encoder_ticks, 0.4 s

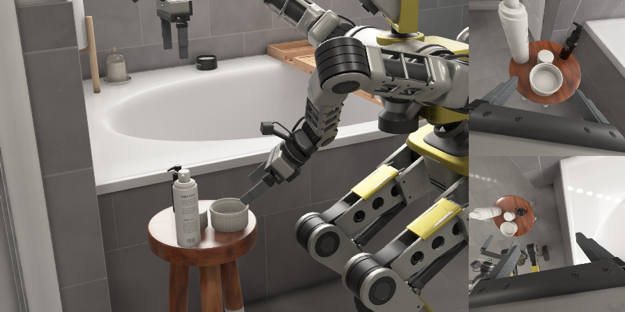R joints 140 47 -123 79 -60 103 -154, 457 -322 866, 0 0 -100, 0 -100 0, 110. L joints 109 6 -130 126 25 -58 120, 391 -48 593, 62 -41 -67, -54 -84 1, 110. Torso joints 89. Camera 961 1260 1227, -35 -86 -36, -92 39 -4
3638,2580,654,2943,1366,3217,293,110,3286,2120,567,3479,2328,1386,3415,110,89

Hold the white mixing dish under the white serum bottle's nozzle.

3638,2579,654,2942,1367,3218,293,110,3250,2117,546,3463,2253,1370,3427,110,88
